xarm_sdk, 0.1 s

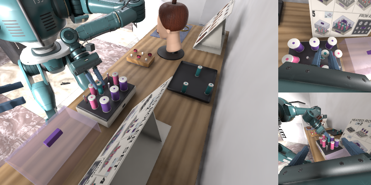R 424 -114 216, -6 99 -9, 98 8 21, 110. L 443 133 137, 66 14 -74, 20 -98 0, 22. Base. Camera 897 32 550, -57 38 -73, 55 83 0
right.set_servo_cartesian([424.0, -114.0, 215.8, 112.5, -77.0, 161.6])
right.set_gripper_position(850)
left.set_servo_cartesian([443.4, 133.1, 136.5, -179.7, -42.0, 11.2])
left.set_gripper_position(170)
base.move(0.0, 0.0, 0.0)

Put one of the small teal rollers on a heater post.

right.set_servo_cartesian([424.1, -113.9, 215.8, 112.5, -77.0, 161.6])
left.set_servo_cartesian([443.4, 133.2, 116.2, -179.6, -42.0, 11.2])
left.set_gripper_position(112)
base.move(0.0, -0.1, 0.0)
